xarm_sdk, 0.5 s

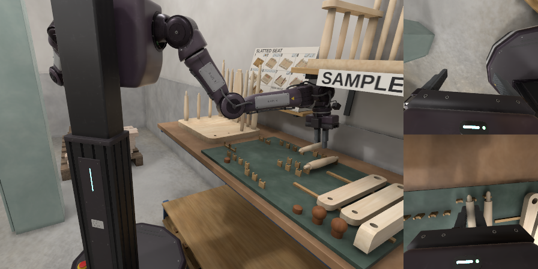R 213 -769 846, -8 -15 -99, -72 -67 16, 17. L 187 269 575, -1 23 -97, -29 -93 -22, 110. Base. Camera -720 -475 1162, 93 20 -32, 22 -98 3
right.set_servo_cartesian([212.6, -769.4, 845.9, 170.8, -3.1, -46.4])
right.set_gripper_position(133)
left.set_servo_cartesian([187.5, 269.0, 574.5, -167.4, 4.2, -16.4])
left.set_gripper_position(850)
base.move(0.0, 0.0, 0.0)

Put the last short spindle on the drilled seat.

right.set_servo_cartesian([273.0, -742.4, 881.2, 156.0, -16.5, -39.7])
right.set_gripper_position(1)
left.set_servo_cartesian([187.4, 268.8, 574.5, -167.4, 4.2, -16.4])
base.move(-0.1, -0.1, 0.0)
